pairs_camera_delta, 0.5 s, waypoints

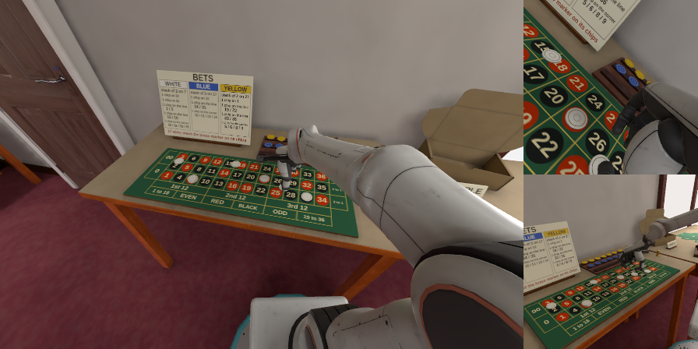R 82 18 748, 0 72 69, -4 -69 72, 28, tips 23 33 155, 23 101 157, 9 62 100, -14 57 89, -31 58 79. Base. Camera 565, 0 -73 -69

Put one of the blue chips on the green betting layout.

position x=-37 y=-139 z=+130 rotation rx=+0.0 ry=+2.7 rz=+2.8 grip=+1 thumb thumb_x=+0 thumb_y=+0 thumb_z=+0 index index_x=+0 index_y=+0 index_z=+0 middle middle_x=+0 middle_y=+0 middle_z=+5 ring ring_x=+0 ring_y=+0 ring_z=+5 little little_x=+1 little_y=-2 little_z=+5 | base forward=+0 left=+0 turn_left=+0.0
